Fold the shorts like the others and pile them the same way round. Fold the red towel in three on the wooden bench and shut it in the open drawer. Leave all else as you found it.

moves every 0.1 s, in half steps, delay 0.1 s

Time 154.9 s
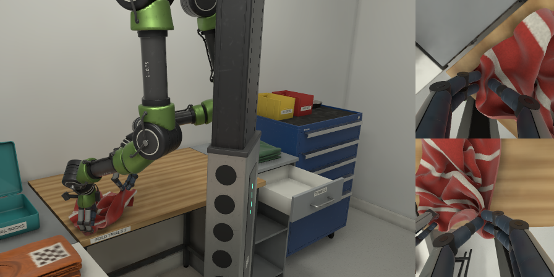C517 R431652569495600506573500569000t500490646i512503647m488504647e525574607 L407677538500600502508498600009t500512645i512487646m488486646e473579486

L502506500t500495500i500504500m500504500
Lt500495500i500504500m500504500
L502504498t500495500i500504500m500504500
Lt500499500i500505500m500504500
Lt500500499i500506500m500505500
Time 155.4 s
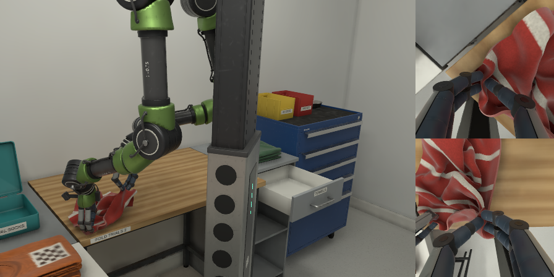C517 R431652569495600506573500569000t500490646i512503647m488504647e525574607 L407676538500600502508498600002t500509646i512490647m488489647e473579486

Li500506499m500505500
Li500502499m500506500
L504504500m500506499
Li500502499m500502499
Lt500489495i500509496m500507496
Lt500481490i500515493m500514493
Lt500476487i500520491m500518491
L502504498i500519491
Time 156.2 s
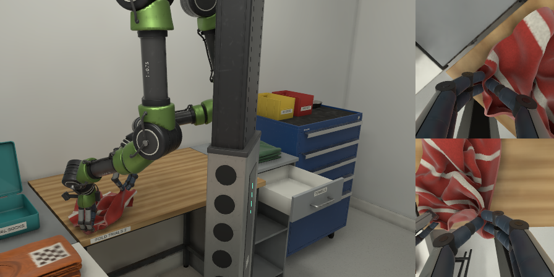C517 R431652569495600506573500569000t500490646i512503647m488504647e525575607 L407677538500600502508498600000t500509645i512493646m488494646e473579486

hold
hold
hold
L502504500
hold
hold
L502506498
L502504498
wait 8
R502492500 L502488498
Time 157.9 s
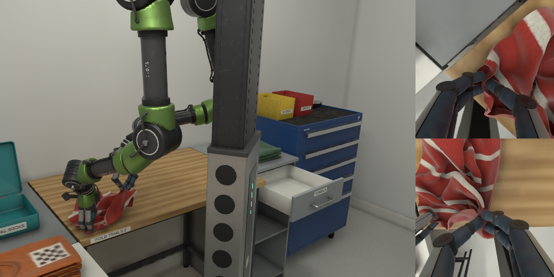C517 R431652569495600506573500569000t500490646i512503647m488504647e525574607 L407677538500600502508498600000t500509645i512493646m488494646e473579486

R504486502502502502500 L500468498
R506480504504502502500 L500452498
R506476504 L498440500498498500500
R506474504504502502500 L498438500
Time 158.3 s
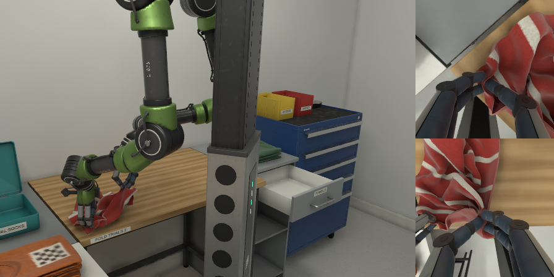C517 R431650570494600507573500568000t500490646i512503647m488504647e526574608 L406671537500600502507498600000t500509645i512493646m488494646e476579485

R504472504504500504500 L498436502
R502470506506500504500 L496434504498498500500
R500468506506500504500 L496432504498498500500
R496466508506496506500 L496432504498494502500
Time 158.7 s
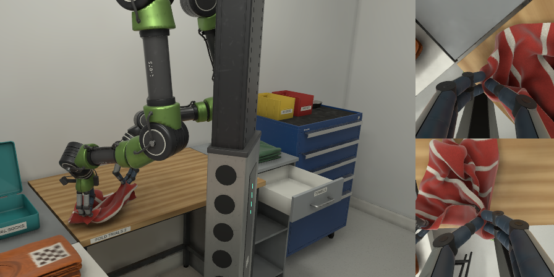C517 R431645571492599510573500568000t500490646i512503647m488504647e528573609 L406660538500600501506499600000t500509645i512493646m488494646e478579484

R493464510505492508500 L494432506500492502500
R485462517505488512500 L491432509502488504500
R477460523505486512500 L487432513504488504500
R466456530505486514500 L485434517504486504500
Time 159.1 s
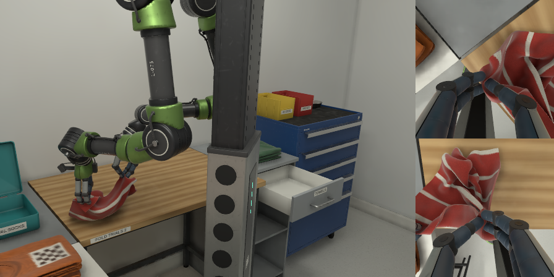C517 R429639573486598512570502572000t500490646i512503647m488504647e530573609 L404649539498600501501499600000t500509645i512493646m488494646e480578482

R458454537507486514500 L481434521502486504500
R449452545507484514500 L476432525502486506500
R443450552507484514500 L474432528502486506500
R436448556507482514500 L472430532504484506500
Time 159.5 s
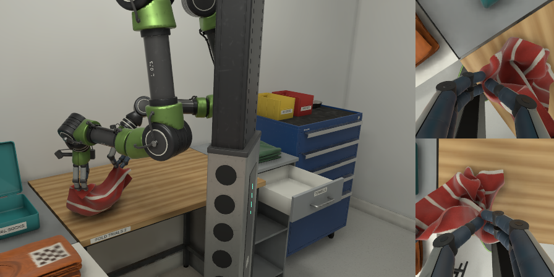C517 R421631580477596513563504578000t500490646i512503647m488504647e530573603 L400638543495600502493498600000t500509645i512493646m488494646e479578482

R432446560507482516500 L470430534504484506500
R430444562507482516500 L470430536504484506500
R430442564507484516500 L468430538504484506500
R432440562507484516500 L468428538504484506500
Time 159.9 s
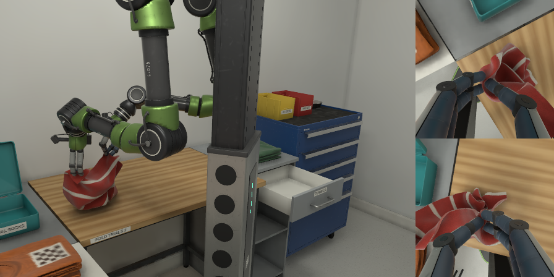C517 R409623590467593514554507584000t500490646i512503647m488504647e524576596 L395627549492600503484496599000t500509645i512493646m488494646e475579484

R436440560507482516500 L468426538504484506500
R442436554507482516500 L470424536504484506500
R449436549509482515500 L470422534504484506500
R455434541509486513500 L472422532504486506500
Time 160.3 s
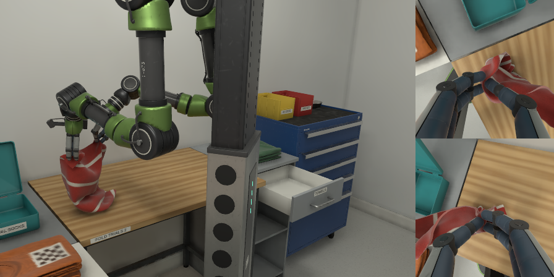C517 R399613599458590513545508589000t500490646i512503647m488504647e515578593 L389615555488599504476493597000t500509645i512493646m488494646e470580487

R462432538509490513500 L472420530
R464430534507494510500 L472420528502494504500
R466428534507494510500 L472420526502494504500
R468428532507494508500 L472420526502494504500
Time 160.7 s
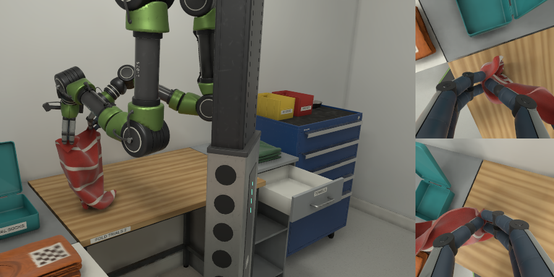C517 R392602605451586515540507592000t500490646i512503647m488504647e507579593 L384602560485599505471491595000t500509645i512493646m488494646e462580492

R468428532507494510500 L470420526502494504500
R470426528507496510500 L470420526504494504500
R472426528505496508500 L470420526
R472424526505496508500 L472420524502496504500
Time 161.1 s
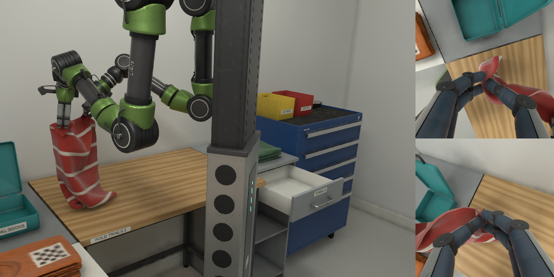C517 R387590610446583516537505593000t500490646i512503647m488504647e499580595 L379590564483598506468489594000t500509645i512493646m488494646e454579499

R474426524505494508500 L472422524502496504500
R477428523507496508500 L473424522502494504500
R479426523507496508500 L473426520502494504500
R479426521507496508500 L473426520502494504500
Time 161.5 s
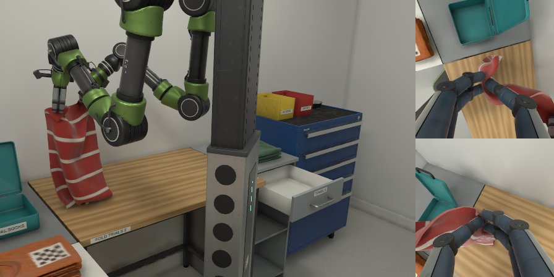C517 R382578614442580518534504594000t500490646i512503647m488503647e490580598 L374577568481598506466488593000t500509645i512493646m488494646e445576506

R481428519505496508500 L475428518502496504500
R483428517505496508500 L475430518502496504500
R485430515505496508500 L475432518502496504500
R485432513505496508500 L475434516502496504500
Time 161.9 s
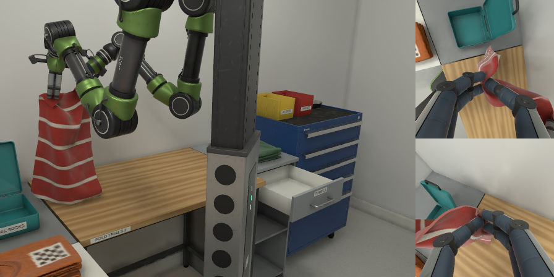C517 R379566617438576519532503595000t500490646i512503647m488503647e482579601 L369566571479597506464486592000t500509645i512493646m488494646e437573512

R487434513505496508500 L477436517504496504500
R489436511506496506500 L479438515
R491436509506496506500 L479440515502496504500
R494438508506496506500 L479442513
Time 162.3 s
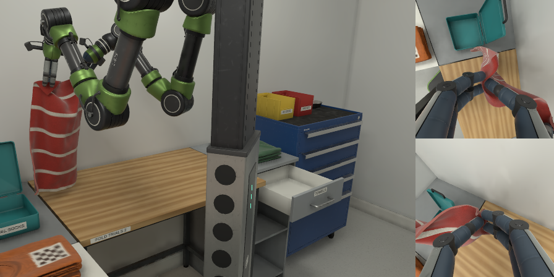C517 R376556619435573519529501596000t500490646i512503647m488503647e475577604 L365556574477597507463484591000t500509645i512493646m488494646e430569518

R494444508504496506500 L481448513502496502500
R498460506 L488462507502498502500
hold
hold
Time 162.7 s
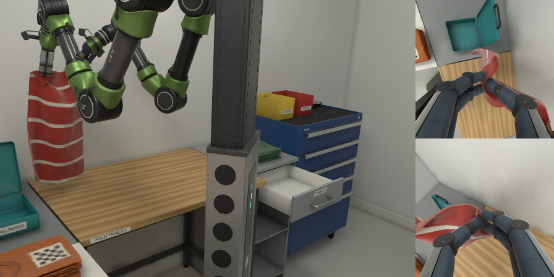C517 R375549621432571519528500596000t500490646i512503647m488503647e469576607 L362549576476597507462483591000t500509645i512493646m488494646e426565522

R502496496 L502496498
hold
hold
hold
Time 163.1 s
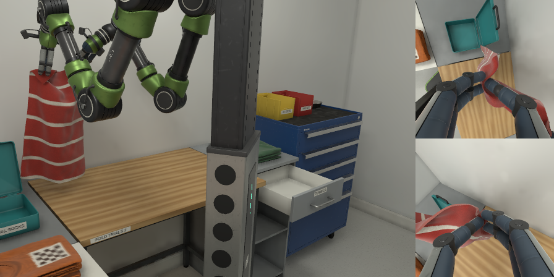C517 R375549621432571519528500596000t500490646i512503647m488503647e469575607 L362549576475597508462483591000t500509645i512493646m488494646e426565522

hold
R502498496
hold
hold
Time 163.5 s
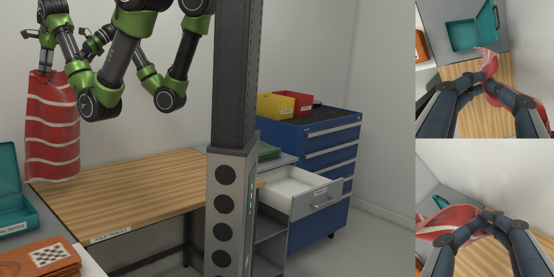C517 R375549621432571519528500596000t500490646i512503647m488503647e469575606 L362549576475597507462483591000t500509645i512493646m488494646e426565522

hold
hold
hold
hold
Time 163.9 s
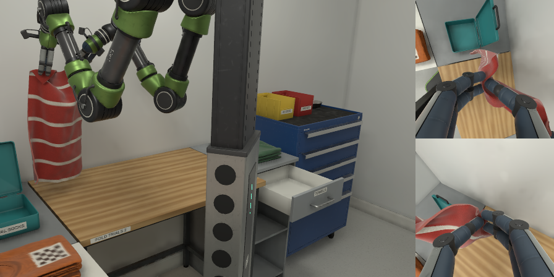C517 R375549620432571519528500596000t500490646i512503647m488503647e469576606 L362549576475597508462483591000t500509645i512493646m488494646e426565522

hold
hold
hold
hold
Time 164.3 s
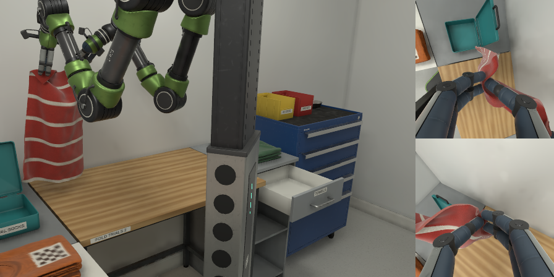C517 R375549620432571519528500596000t500490646i512503647m488503647e469576606 L362549576475597507462483591000t500509645i512493646m488494646e426565522

hold
hold
hold
hold
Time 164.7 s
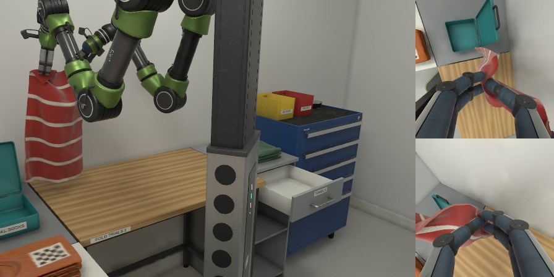C517 R375549620432571519528500596000t500490646i512503647m488503647e469576606 L362549576475597508462483591000t500509645i512493646m488494646e426565522

hold
hold
hold
B500499495
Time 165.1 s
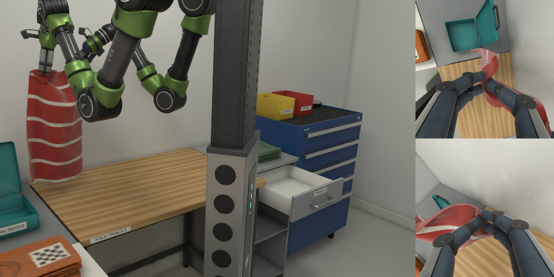C517 R375549620432571519528500596000t500490646i512503647m488503647e469576606 L362549576475597508462483591000t500509645i512493646m488494646e426565522

B500497483
B500495469
B501493456
B501490445
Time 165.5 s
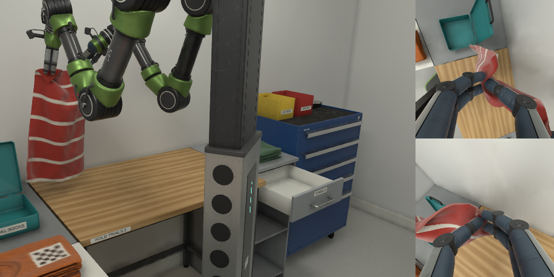C517 R383549631434571525536500593000t500490646i512503647m488503647e475576611 L366549588476597510469483594000t500509645i512493646m488494646e425565530

B500488435
B500488429
B500488425
B501487424
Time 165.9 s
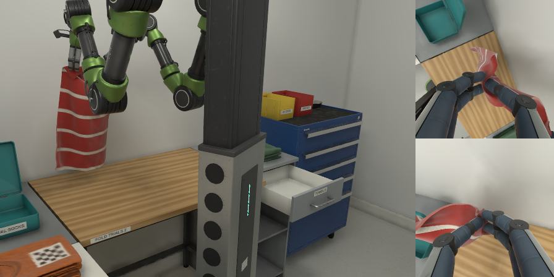C517 R406549659441571538554500584000t500490646i512503647m488504647e492576619 L381549620478597514489483598000t500509645i512493646m488494646e427565550

B500487426
B500488431
B500490438
B501491448
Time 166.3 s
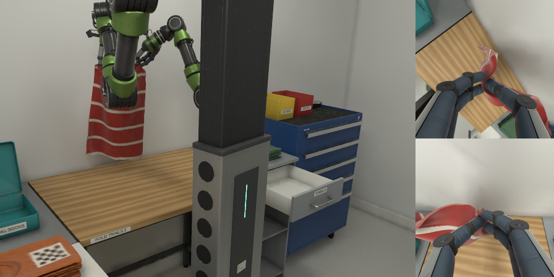C517 R435549681449571549570500572000t500490646i512503647m488504647e511576623 L402549648482597518509483598000t500509645i512493646m488494646e432565570

B501493460
B500495473
B500498487
hold
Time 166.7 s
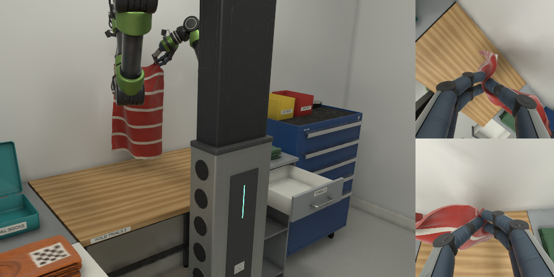C517 R448549688454571553576500565000t500490646i512503647m488504647e518576624 L413549658483597520518483597000t500509645i512493646m488494646e435565577

hold
hold
hold
hold
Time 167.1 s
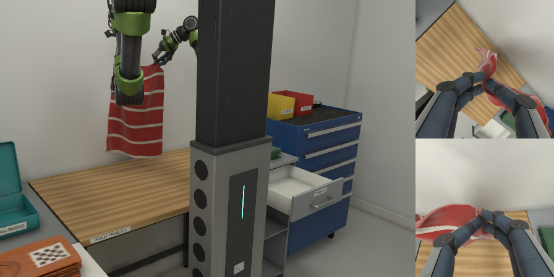C517 R447549687454571553576500565000t500490646i512503647m488504647e518575624 L412549657484597520518483597000t500509645i512493646m488494646e436565577

hold
hold
hold
hold
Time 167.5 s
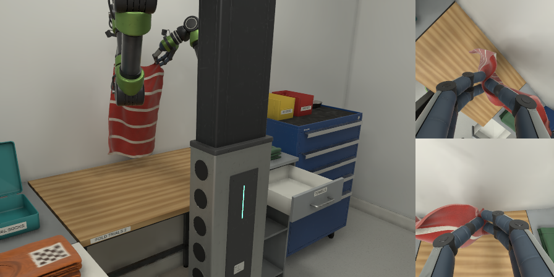C517 R448549688454571553576500565000t500490646i512503647m488504647e518576624 L412549658483597520518483597000t500509645i512493646m488494646e436565577

hold
hold
hold
hold
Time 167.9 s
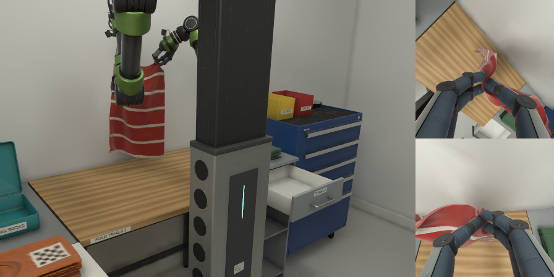C517 R447549688454571553576500565000t500490646i512503647m488504647e518576624 L412549658483597520518483597000t500509645i512493646m488494646e436565577

hold
hold
hold
hold
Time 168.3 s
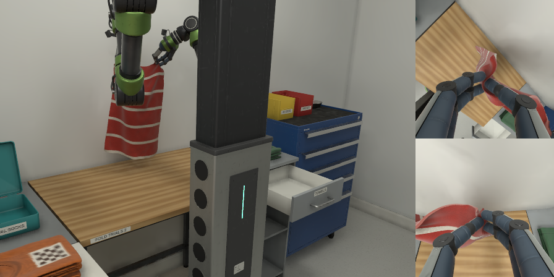C517 R447549688454571553576500565000t500490646i512503647m488504647e518576624 L412549658483597520518483597000t500509645i512493646m488494646e436565577

hold
hold
hold
R493500499 L490500499
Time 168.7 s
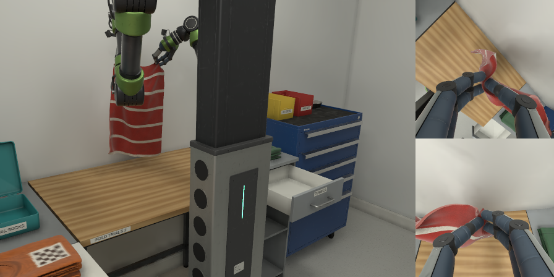C517 R447549688454571553576500565000t500490646i512503647m488504647e518576624 L412549658483597520518483597000t500509645i512493646m488494646e436565577

R483500503501500502500 L478500501
R473502506502502503500 L467500503500502500500
R467502507503502505500 L461500504
R465504508 L458502503
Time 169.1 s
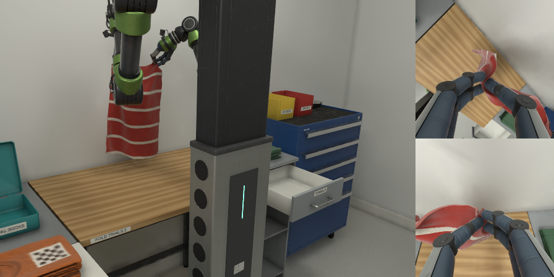C517 R444549689453570554576501565000t500490646i512503647m488504647e517575625 L408550658484597520518483597000t500509645i512493646m488494646e433564578

R464504509505502504500 L456502504501502502500
R463504512505502504500 L453502506
R461506513505502504500 L453502506501504502500
R460506514503502505500 L449504508
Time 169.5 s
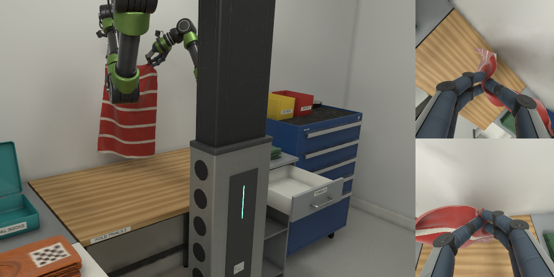C517 R438550691453568556577501564000t500490646i512503647m488504647e516575625 L401550660483597520519483597000t500509645i512493646m488494646e431563578

R458508515503502505500 L449506511
R459508517504502507500 L447508512498502501500
R457508518506502506500 L448508514
R457510518504502507500 L450508513498504501500
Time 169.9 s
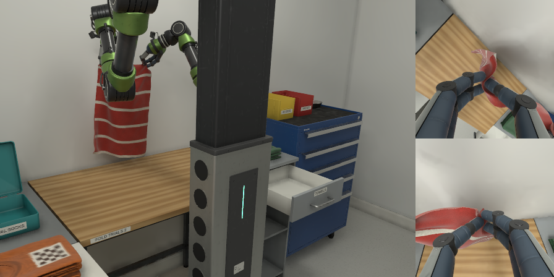C517 R430552694451565558577502563000t500490646i512503647m488504647e513574625 L392551662483597519521484597000t500509645i512493646m488494646e426561579

R458510519504502507500 L450508513
R459510521504502507500 L451508514501504502500
R459512521504502507500 L451510514
R459512521503502505500 L452512516501504502500
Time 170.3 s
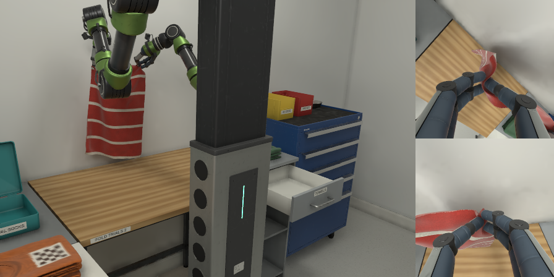C517 R423554698449563559578504562000t500490646i512503647m488504647e511573626 L383553665483597519523485596000t500509645i512493646m488494646e422559580

R461512520503502505500 L453512515
R462512519503502505500 L456512516501504502500
R465514520504502507500 L458512515
R467512519504502507500 L461512516501504502500
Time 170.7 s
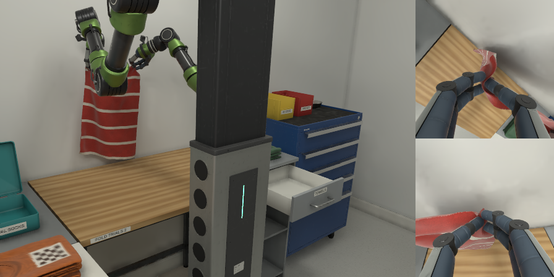C517 R417556702448560561579505562000t500490646i512503647m488504647e509572627 L376556667483597520525485596000t500509645i512493646m488494646e418557581

R469512518 L464510514
R473510518503502505500 L467512512
R477510516 L472510511500502500500
R485508511502502503500 L482506508
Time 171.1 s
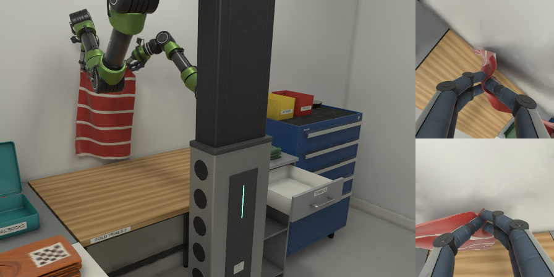C517 R411558705447558562579506561000t500490646i512503647m488504647e507572628 L370558670483597520526485595000t500509645i512493646m488494646e415555582

L490502503
hold
hold
hold
